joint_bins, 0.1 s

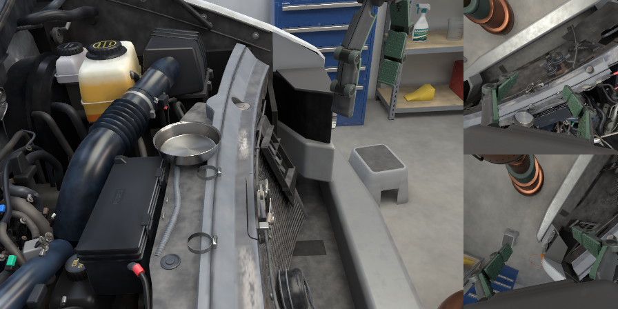R joints 130 32 -87 81 132 -91 74, 505 77 1419, 0 0 -100, 0 100 0, 138. L joints 112 52 92 84 67 94 66, 263 792 1347, 6 1 -100, -4 100 1, 110. Torso joints 550. Camera 20 1259 1575, 63 -57 -53, -70 -71 -6

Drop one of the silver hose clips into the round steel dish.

128 128 128 128 128 128 128 255 125 126 136 126 137 124 138 129 128
